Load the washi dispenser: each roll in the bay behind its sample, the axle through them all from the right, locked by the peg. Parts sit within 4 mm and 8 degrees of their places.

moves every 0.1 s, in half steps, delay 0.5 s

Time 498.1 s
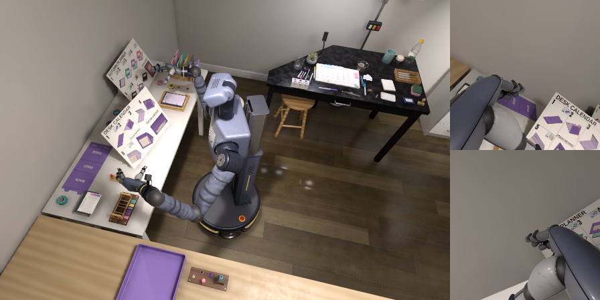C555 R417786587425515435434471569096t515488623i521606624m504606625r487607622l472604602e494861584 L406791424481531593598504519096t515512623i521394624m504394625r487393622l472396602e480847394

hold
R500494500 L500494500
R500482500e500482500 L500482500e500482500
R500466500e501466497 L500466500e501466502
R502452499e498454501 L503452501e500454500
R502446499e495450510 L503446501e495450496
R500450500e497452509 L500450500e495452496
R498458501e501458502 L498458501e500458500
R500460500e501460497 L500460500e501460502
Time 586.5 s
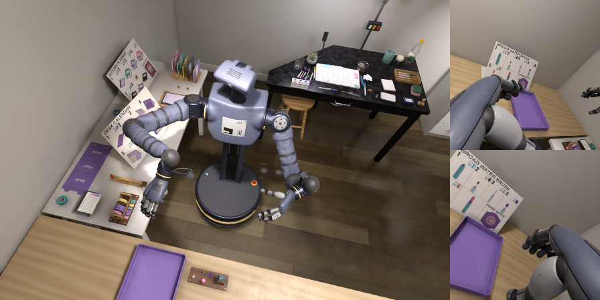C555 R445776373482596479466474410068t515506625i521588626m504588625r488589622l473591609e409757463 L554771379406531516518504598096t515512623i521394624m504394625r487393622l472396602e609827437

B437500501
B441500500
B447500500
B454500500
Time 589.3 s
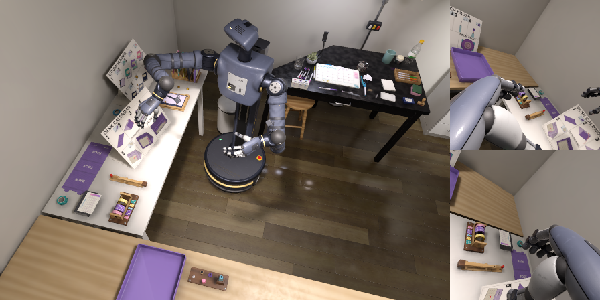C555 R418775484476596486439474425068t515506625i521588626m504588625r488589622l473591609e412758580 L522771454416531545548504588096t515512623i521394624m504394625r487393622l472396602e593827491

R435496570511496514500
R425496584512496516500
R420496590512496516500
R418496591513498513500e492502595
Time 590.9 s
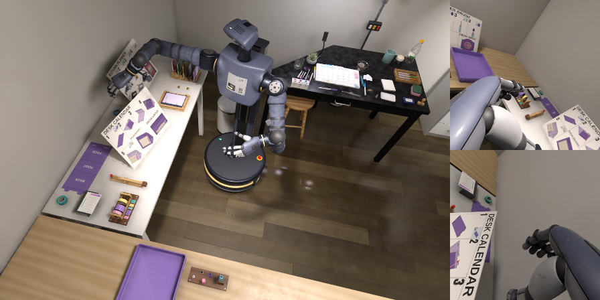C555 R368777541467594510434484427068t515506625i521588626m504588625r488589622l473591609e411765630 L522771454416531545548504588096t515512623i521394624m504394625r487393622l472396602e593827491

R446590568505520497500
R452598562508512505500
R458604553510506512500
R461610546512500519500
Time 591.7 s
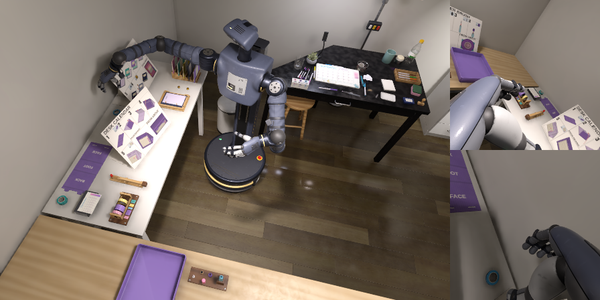C555 R344804574498599515408504461068t515506625i521588626m504588625r488589622l473591609e414768640 L522771454416531545548504588096t515512623i521394624m504394625r487393622l472396602e593827491

R486608516506498510500
R492596510503498508500e486516471
R498576504e487512473
R498552501e489508476
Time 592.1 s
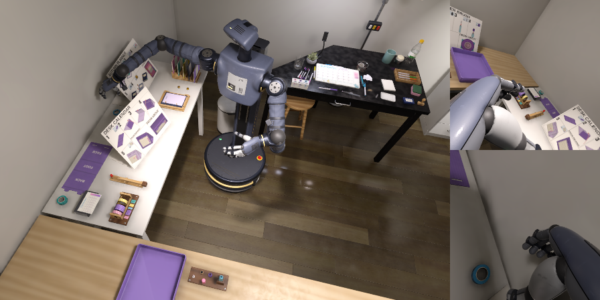C555 R336829583486596524408496461068t515506625i521588626m504588625r488589622l473591609e416770643 L522771454416531545548504588096t515512623i521394624m504394625r487393622l472396602e593827491

R500528500
hold
hold
hold
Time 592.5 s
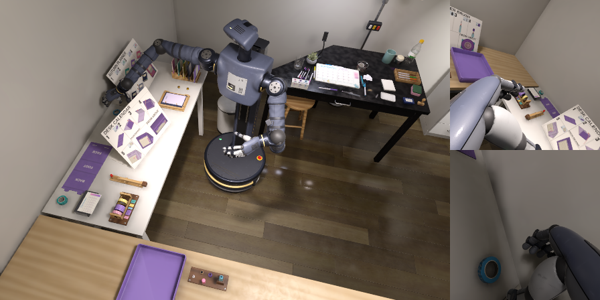C555 R332852587479594528409492459068t515506625i521588626m504588625r488589622l473591609e413773638 L522771454416531545548504588096t515512623i521394624m504394625r487393622l472396602e593827491

hold
R499520498
R499540498
R499544498
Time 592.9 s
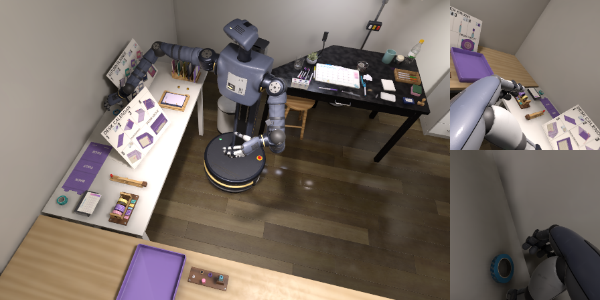C555 R332859587478594528409491459068t515506625i521588626m504588625r488589622l473591609e412774634 L522771454416531545548504588096t515512623i521394624m504394625r487393622l472396602e593827491

R499536498
R499520498
hold
hold
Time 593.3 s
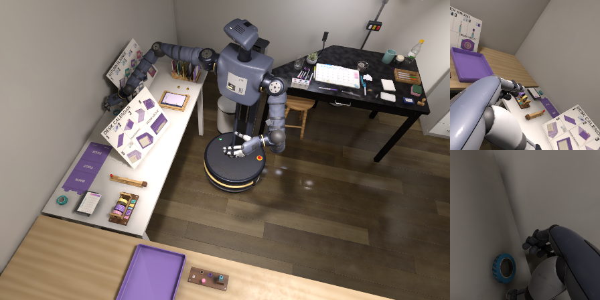C555 R332862587478594528409491459068t515506625i521588626m504588625r488589622l473591609e412775633 L522771454416531545548504588096t515512623i521394624m504394625r487393622l472396602e593827491

Rt502500500
Rt502504500i500497500m500496500r500496500l500495501
Rt502512500i500489500m500488500r500488500l500493501
R498504501501500502500i500489500l500494500
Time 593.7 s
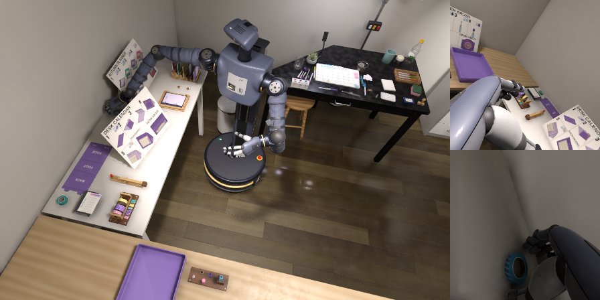C555 R331868587479594528409491459068t514505624i521588626m504588625r488589622l473591609e411777629 L522771454416531545548504588096t515512623i521394624m504394625r487393622l472396602e593827491

R498504501t502505500i500499500m500500499r500496500l500496500
Rt502518498i500493499m500497499r500498500l500495500
Rt504532493i500485497m500492498
Rt505540488i500479496m500487498
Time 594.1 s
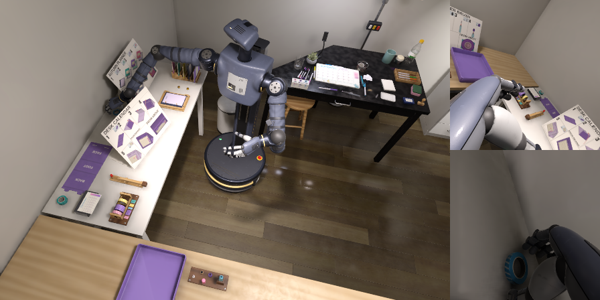C555 R332868587479594528409492459065t514506624i521586626m504586625r488586622l473587609e411777629 L522771454416531545548504588096t515512623i521394624m504394625r487393622l472396602e593827491

Rt504526493i500483497m500494499r500497500l500497500
R500500500t503518496i499483498m500495500r500494500l500494500
R499486498t502509499i499488499m501497500r500494500
R499468498t502503500i499491499m501499500
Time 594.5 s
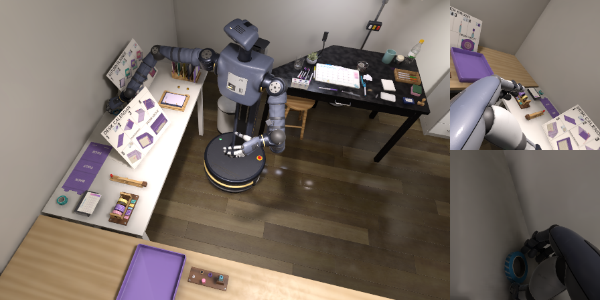C555 R332868587479593528409492459045t514519624i521578625m504578625r488578622l473580609e411777629 L522771454416531545548504588096t515512623i521394624m504394625r487393622l472396602e593827491

R500456500t501502500i500493499m500499500r500496500l500496500
R501452502t501501500i500494500
R503468501t500501500i500496500m500500501
Rt500501500i500497500
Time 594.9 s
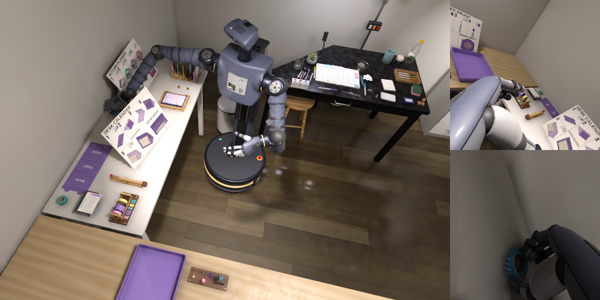C555 R331867587478593528409491459038t514523624i521580626m504573625r488573622l473575609e411777629 L522771454416531545548504588096t515512623i521394624m504394625r487393622l472396602e593827491

Rt501500500
hold
Rt501500500i500498500
R500498500t500501500i500499500
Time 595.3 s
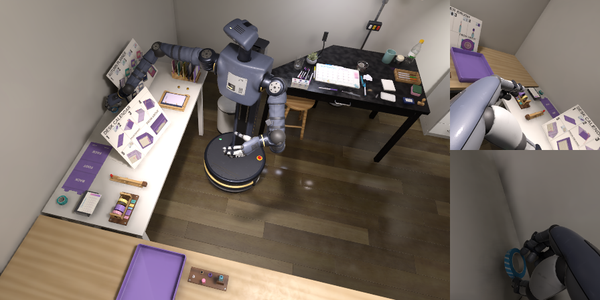C555 R331859587478593528409491459035t515523624i521575626m504570625r488568622l473570609e412775634 L522771454416531545548504588096t515512623i521394624m504394625r487393622l472396602e593827491

Rt499500500i500501500m500501500r500501500l500501500
Rt499498500i500503500m500502500r500503500l500503500
Rt500497500i500504500m500504500r500504500l500504500
Rt500492500i500508500m500509500r500512500l500513500
